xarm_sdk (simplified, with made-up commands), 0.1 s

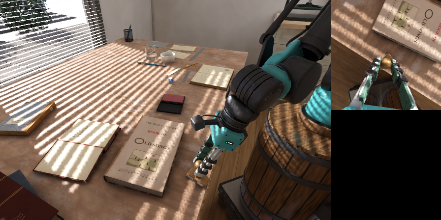R 152 584 818, 13 31 -94, 92 -40 -1, 29. Camera -128 787 1240, 77 -28 -58, -35 -94 -1
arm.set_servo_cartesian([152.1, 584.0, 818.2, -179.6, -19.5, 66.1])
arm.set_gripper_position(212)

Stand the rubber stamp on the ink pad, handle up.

arm.set_servo_cartesian([154.5, 583.5, 823.5, -179.6, -19.6, 66.1])
arm.set_gripper_position(0)
